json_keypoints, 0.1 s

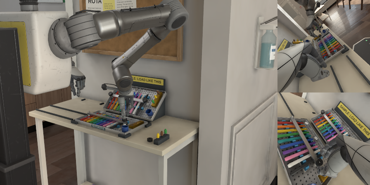R 453 -101 66, 0 0 -100, 86 50 0, 39, tips 14 23 134, 26 78 136, 7 78 136, -11 43 71. L 469 248 117, 0 0 -100, -2 100 0, 4, tips 16 -35 134, 17 -61 136, 7 -49 68, -11 -47 61. Camera -645 -1021 545, 77 59 -25, 60 -80 -1
{"right": {"points": [452.9, -100.2, 185.6, 427.3, -115.6, 65.6, 478.3, -85.9, 65.5], "thumb": [14.0, 23.0, 134.2], "index": [26.1, 78.5, 135.9], "middle": [6.8, 77.9, 135.6], "ring": [-10.7, 43.2, 71.2]}, "left": {"points": [469.5, 248.5, 236.7, 469.0, 260.3, 116.7, 469.5, 236.6, 116.7], "thumb": [16.0, -35.3, 134.2], "index": [17.3, -61.3, 136.2], "middle": [6.9, -49.0, 67.5], "ring": [-10.7, -47.1, 60.5]}}

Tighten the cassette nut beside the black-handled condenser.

{"right": {"points": [452.5, -99.7, 173.9, 427.1, -114.9, 54.0, 478.0, -85.2, 53.9], "thumb": [13.9, 23.0, 134.3], "middle": [6.8, 77.8, 135.6], "ring": [-10.3, 43.6, 71.7]}, "left": {"points": [469.7, 248.5, 236.8, 469.2, 260.5, 116.8, 469.6, 236.5, 116.8], "thumb": [15.9, -35.0, 133.8], "index": [17.4, -60.2, 135.7], "ring": [-10.6, -47.2, 60.5]}}
